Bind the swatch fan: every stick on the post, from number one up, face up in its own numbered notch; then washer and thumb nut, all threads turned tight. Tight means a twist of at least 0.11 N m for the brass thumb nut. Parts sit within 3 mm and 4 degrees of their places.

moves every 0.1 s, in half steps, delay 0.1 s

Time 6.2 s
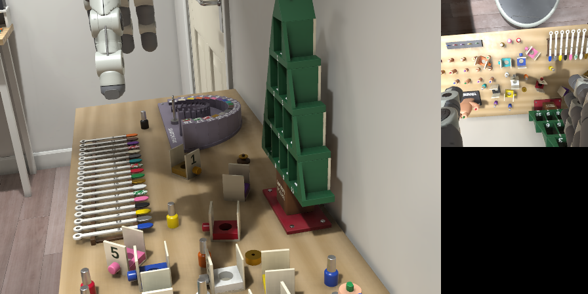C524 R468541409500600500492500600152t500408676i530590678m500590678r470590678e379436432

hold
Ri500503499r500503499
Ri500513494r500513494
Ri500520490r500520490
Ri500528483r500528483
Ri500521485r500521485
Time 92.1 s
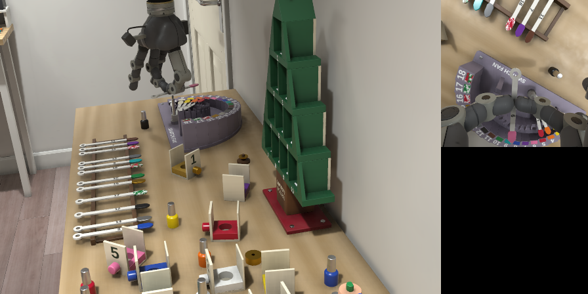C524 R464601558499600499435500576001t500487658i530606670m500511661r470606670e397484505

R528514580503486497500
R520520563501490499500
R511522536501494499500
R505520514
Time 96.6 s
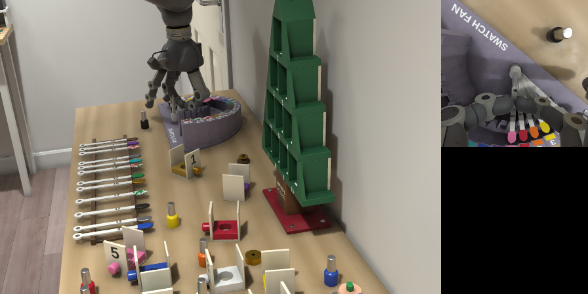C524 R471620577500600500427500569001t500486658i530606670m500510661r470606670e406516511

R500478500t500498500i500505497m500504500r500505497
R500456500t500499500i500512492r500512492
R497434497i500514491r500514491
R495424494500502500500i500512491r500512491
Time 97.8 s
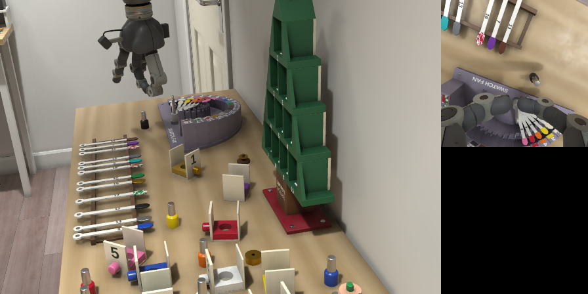C524 R447603555501600501453499588007t500484658i530625657m500514660r470625657e385474505

R415504421499532501500
R419514425499530501500
R430536437497526503500
R448568453497520503500e490512515
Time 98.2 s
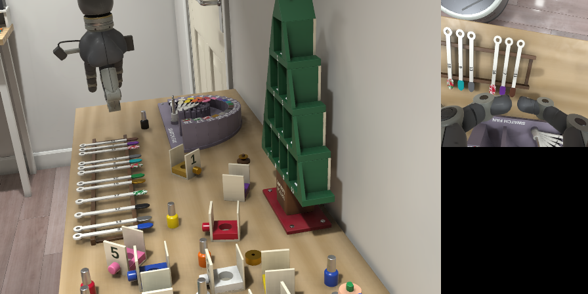C524 R431605541501600501472499596007t500484658i530625657m500514660r470625657e377464500

R470580471499512501500
R485568487
R496542496
R499518499500500500500
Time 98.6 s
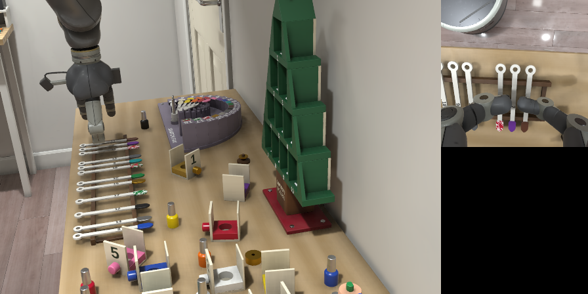C524 R425621535500600500480500598007t500484658i530624657m500514660r470624657e379470505

R500504500
hold
hold
R500506500
R499514501503500500500
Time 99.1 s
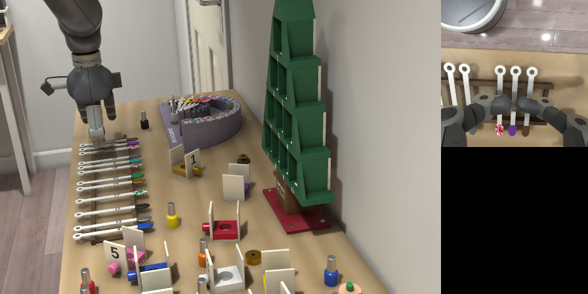C524 R425622535500600500480500598007t500484658i530624657m500514660r470624657e379470505

R500516500
R501510499
R500504500
hold
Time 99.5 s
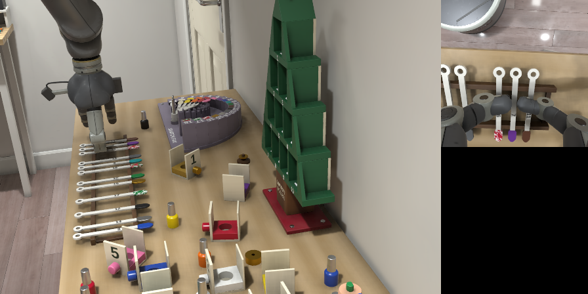C524 R425624535500600501480499598007t500484658i530624657m500514660r470624657e381472505

R500502500
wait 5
Rt500504500m500495500
hold
Rt500504500m500495500
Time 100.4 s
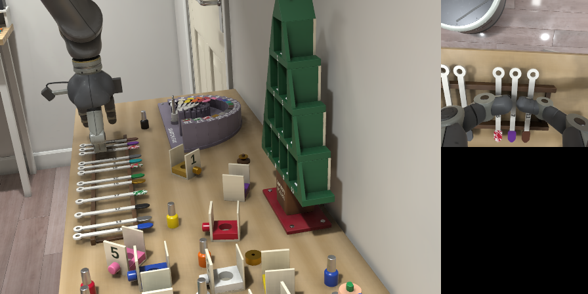C524 R425625535500600501480499598003t500486657i530624657m500512660r470624657e381472506

Rt500499500m500500499
Rt500499500i500498502m500499499r500498502
Ri500497503r500497503
R500496500m500498499
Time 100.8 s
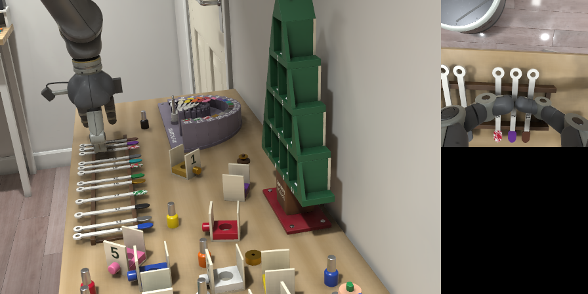C524 R425625535500600501480499598001t500487657i530623658m500511660r470623658e381472506

R500490500
R500480500
R500470500t500501500m500499500
R500472500
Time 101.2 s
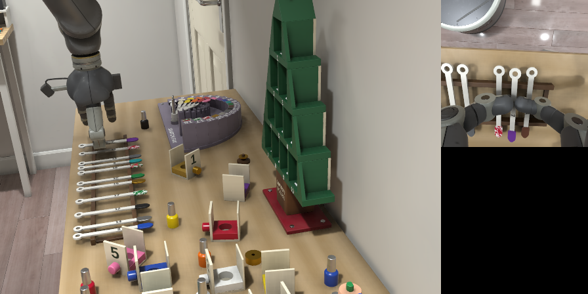C524 R425621535500600501480499598001t500486658i530622660m500510660r470622660e380470505

R500486500
hold
hold
R506478503t500502499i500499501m500497498r500499501
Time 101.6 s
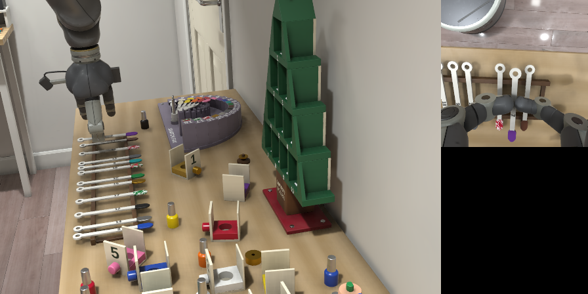C524 R425619535500600501480499598001t500486658i530622660m500511660r470622660e379468503

R514454512500496500500i500496503m500496498r500496503
R532432528500490500500i500495504r500495504e486482488
R554422546499486501500i500495504r500495504
R576440563497480500500i500494504r500494504
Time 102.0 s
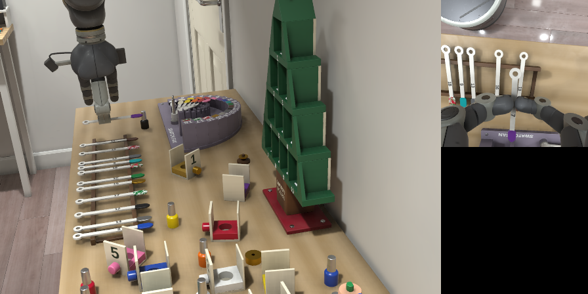C524 R432605542500600501473499596001t500486658i530617664m500510660r470617664e377464501

R592468575499476499500
R596490583500476500500
R595498581500476500500i500495503r500495503e560578532
R587502572500476500500i500494504r500494504e554584529
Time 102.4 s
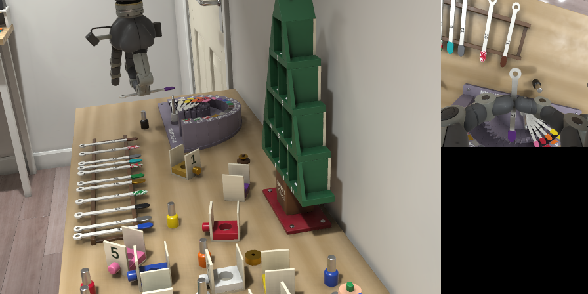C524 R452600559499600500456500590001t500486658i530611668m500510660r470611668e388478506

R577502565501480499500
R570506560501482499500
R563514553501484499500
R548522543501486499500
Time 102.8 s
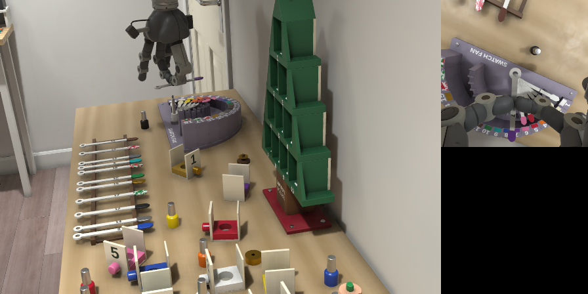C524 R468602572499600499443501582001t500486658i530606671m500510660r470606671e401498510

R527524526
R511522512
R503518503501498499500
R503516500
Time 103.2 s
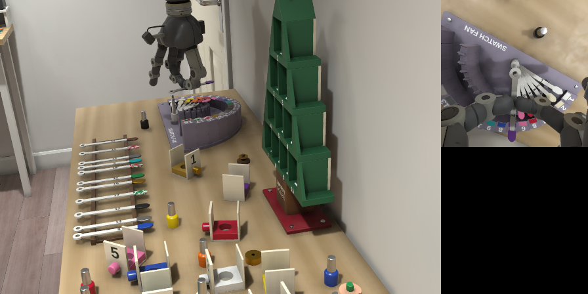C524 R472607576500600499440501580001t500486658i530606671m500510660r470606671e405508510

R503514500503500500500
R500510500
R500506500
R499504501
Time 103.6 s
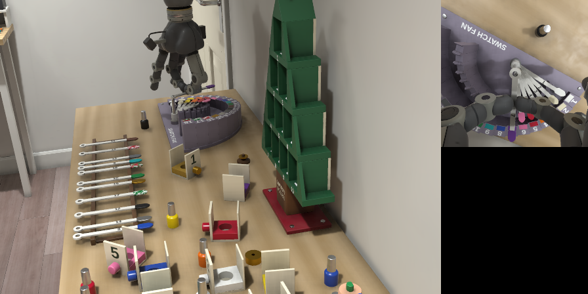C524 R472609576500600500440500580001t500486658i530606671m500510660r470606671e405509510

hold
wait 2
R501500499
R501502499
R500504500
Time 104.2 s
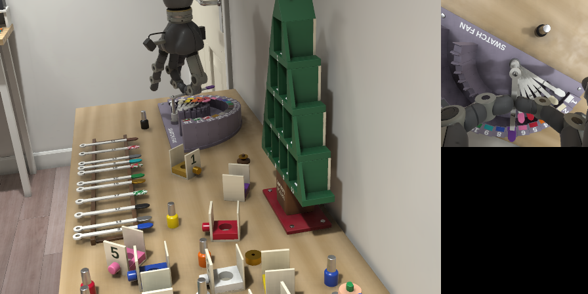C524 R472609576500600500440500580001t500486658i530606671m500510660r470606671e405509510

R500504500
R500504500
hold
R500504500
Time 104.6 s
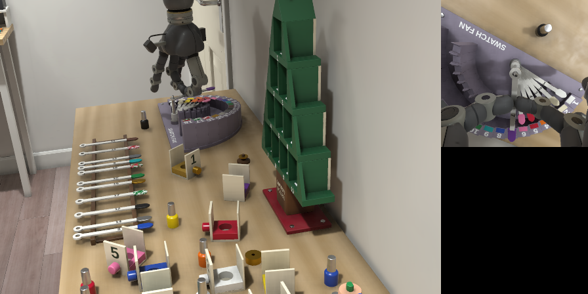C524 R472610576500600500440500580001t500486658i530606671m500510660r470606671e405510510

hold
R500502500
hold
hold
R500506500
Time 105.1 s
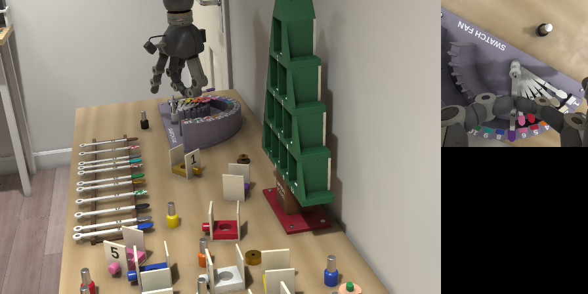C524 R472611576500600500440500580001t500486658i530606671m500510660r470606671e405510510

R499512499
R499518499
R500522500
R500522500
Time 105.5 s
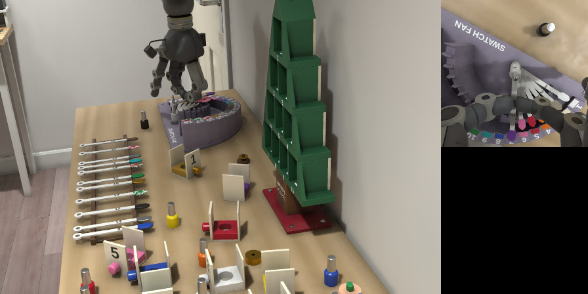C524 R472614576500600500440500580001t500486658i530606671m500510660r470606671e405511511

R500520500
R500514500
R500510500
R500508500
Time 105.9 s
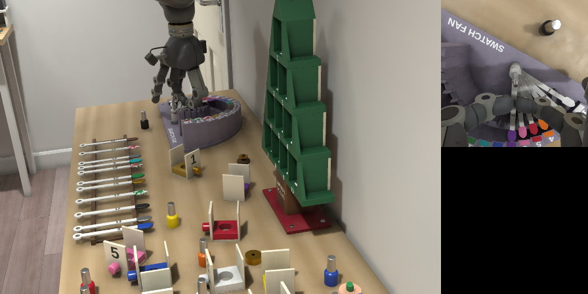C524 R472618576500600500440500580001t500486658i530606671m500510660r470606671e406515511

R500508500
hold
hold
hold
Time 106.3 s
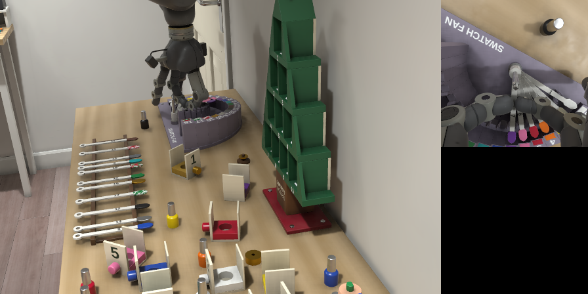C524 R472619576500600500440500580001t500486658i530606671m500510660r470606671e406516511

Rm500498499
R500500500500502500500t500500499m500499500
Rt500498500m500502500
R499496499
R500478500i500502499m500503500r500502499
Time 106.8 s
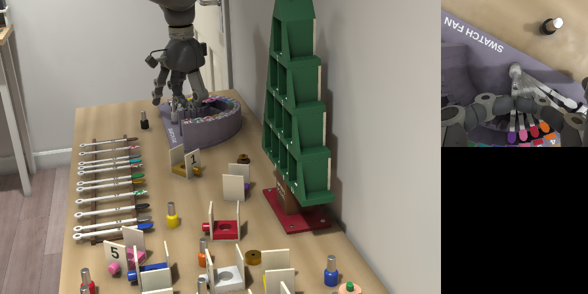C524 R472619576500600500441500581001t500486658i530606671m500511660r470606671e406516511

R500456500i500510493r500510493
R499436496i500514490r500514490
R498426489500502500500i500514490r500514490
R493446466500504500500i500509492r500509492
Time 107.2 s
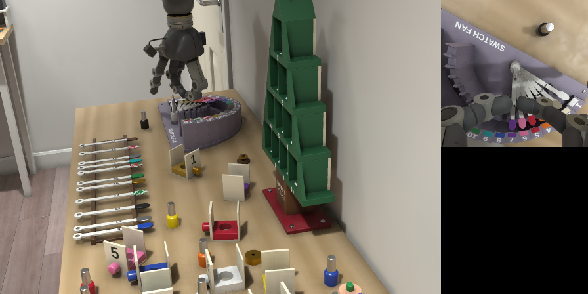C524 R472611576500600500441500581005t500485658i530614666m500513660r470614666e405509510

R486476442499506501500i500505495r500505495e473424489
R483494420499508501500i500503497r500503497e474422484
R479498407499508499500
R477498393499510499500
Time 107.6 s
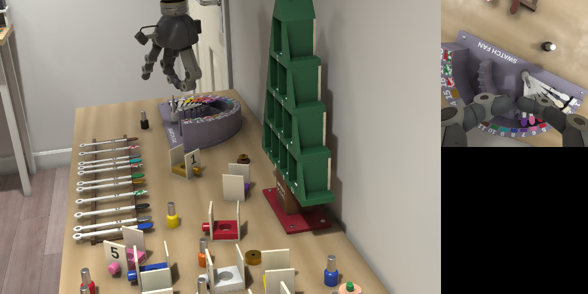C524 R469603564500600501444499583006t500485658i530623658m500513660r470623658e400491507

R473498380499512501500
R470500372499512501500
R469500367499512501500
R469500367499514501500e489442453
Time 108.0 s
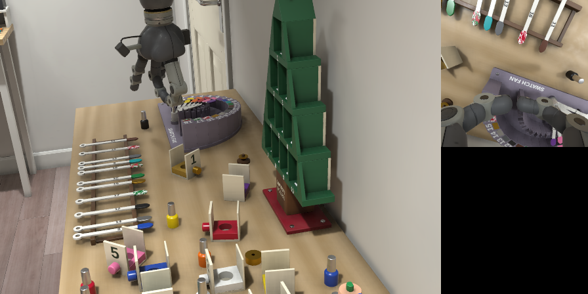C524 R464603538501600501451499587006t500485658i530624657m500513660r470624657e396473498

R469500367497514503500e490450454
R469502367497512503500e495454450
R471500369499512501500
R471500369499512501500
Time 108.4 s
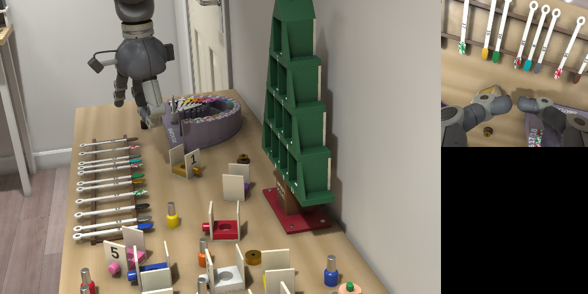C524 R457603509500600501460499592006t500485658i530624657m500513660r470624657e395460486

R471500369499512501500
R471500369499514501500
R471500369497514500500
R472506373497512500500e509482448
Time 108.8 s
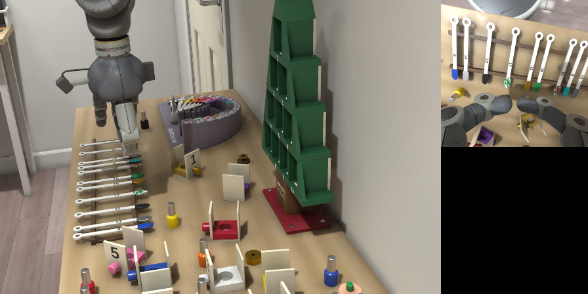C524 R450603479500600501470499595006t500485658i530624657m500513660r470624657e396452471

R473516380499512501500e519490450
R478538400499510501500e540508455
R483568426499506501500e566532463
R489578456499504501500e572544471
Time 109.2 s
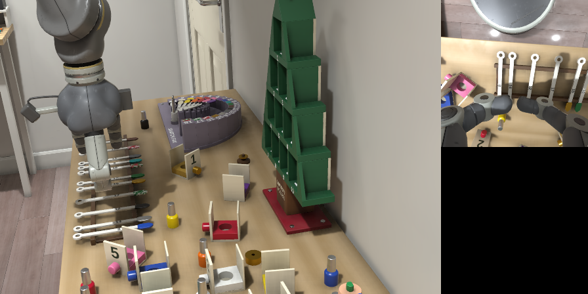C524 R444609451500600500479500598006t500485658i530624657m500513660r470624657e405452457

R496566481e559540481
R499540496e534526490
Re513510496
hold
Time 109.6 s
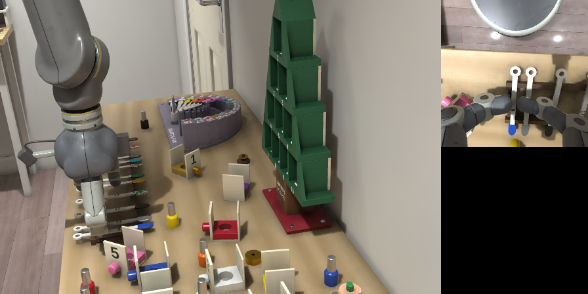C524 R443622447499600500480500598006t500485658i530624657m500513660r470624657e414458454

hold
hold
R501508499503500500500
R501516499506500500500
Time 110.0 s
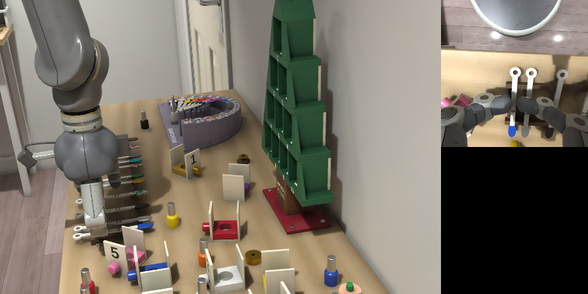C524 R443622447500600500480500598006t500485658i530624657m500513660r470624657e415459453

R503516497
R501510499
R500504503
hold
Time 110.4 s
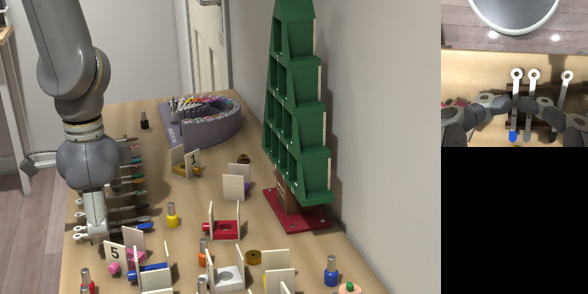C524 R443625447499600502480498598005t500485658i530624657m500513660r470624657e417460450

hold
Rt500504500m500496500
Rt500505500m500495500
Rm500495500
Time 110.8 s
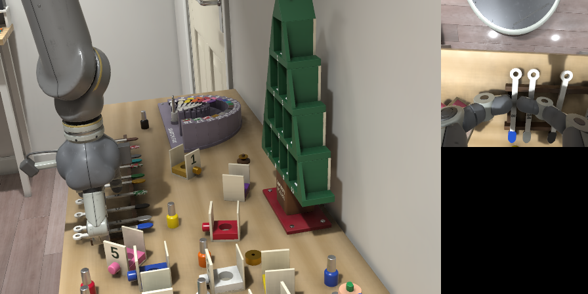C524 R443625447500600502480498598002t500486658i530624657m500512660r470624657e417460450

Rt500500499m500499500
Ri500498502m500498499r500498502
R500494500i500497503m500498498r500497503
R500486500i500496503r500496503
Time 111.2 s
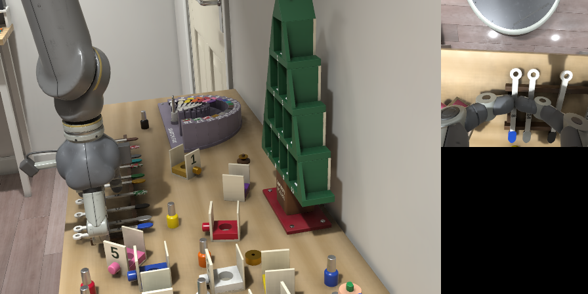C524 R443625447500600502480498598001t500487658i530624657m500511661r470624657e417460450

R500474500i500497503m500499499r500497503
R500468500t500501500
R499478499i500499501r500499501
hold
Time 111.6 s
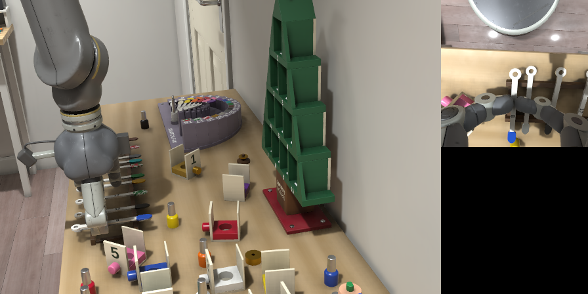C524 R443619447500600502480498598001t500486658i530621660m500510660r470621660e413457451

hold
R501500501
R500496503i500499500m500498499r500499500
R501478507t500502499i500495503m500497498r500495503
